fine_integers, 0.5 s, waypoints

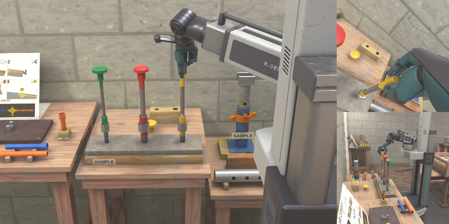R 493 406 1093, -1 -2 -100, 100 -9 -1, 22, tips 15 29 122, 24 66 123, 6 67 123, -8 31 77, -18 32 69. Base. Camera -830 449 1566, 90 1 -43, 0 -100 -2
49340,40615,109268,23135,21195,-283,2215,1532,2907,12155,2357,6592,12307,620,6653,12252,-833,3057,7706,-1794,3159,6880,0,0,0

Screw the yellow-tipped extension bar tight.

49363,40624,109248,8964,30157,-87,1419,1535,3517,12130,2358,5994,12207,620,6252,12252,-837,3087,7771,-1794,3259,7080,-1,-6,1
